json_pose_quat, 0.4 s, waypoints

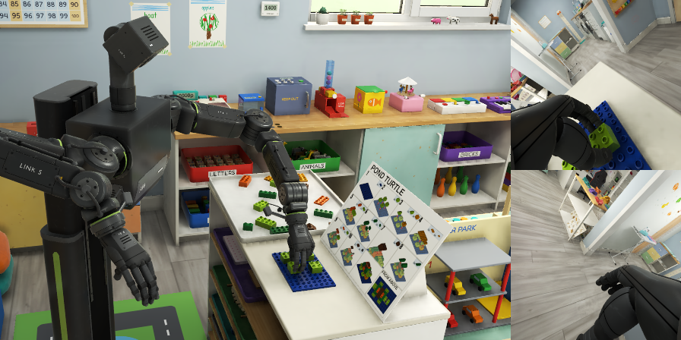R 278 -442 272, -1 0 -100, 92 -39 -1, 81, tips 13 -10 103, 18 89 104, 3 90 105, -11 90 102, -24 88 86. L 514 90 35, -2 -1 -100, -51 86 0, 26, tips 13 -19 105, 20 -58 105, 5 -59 105, -8 -36 47, -18 -35 43. Base. Camera 675 -1260 910, -19 90 -40, 97 23 5
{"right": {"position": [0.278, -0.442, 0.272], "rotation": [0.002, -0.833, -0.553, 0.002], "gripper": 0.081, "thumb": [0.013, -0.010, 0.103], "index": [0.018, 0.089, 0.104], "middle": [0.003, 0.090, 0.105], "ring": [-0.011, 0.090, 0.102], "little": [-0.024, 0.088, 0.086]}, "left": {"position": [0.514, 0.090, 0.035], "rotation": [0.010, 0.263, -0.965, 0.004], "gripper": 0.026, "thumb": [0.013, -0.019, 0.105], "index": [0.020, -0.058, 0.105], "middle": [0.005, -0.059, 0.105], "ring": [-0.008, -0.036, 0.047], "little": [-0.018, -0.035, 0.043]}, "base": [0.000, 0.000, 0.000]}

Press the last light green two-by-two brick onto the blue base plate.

{"left": {"position": [0.515, 0.090, 0.033], "rotation": [0.009, 0.263, -0.965, 0.005], "gripper": 0.011, "thumb": [0.015, -0.035, 0.101], "index": [0.019, -0.050, 0.103], "middle": [0.005, -0.051, 0.103], "ring": [-0.009, -0.036, 0.046]}}
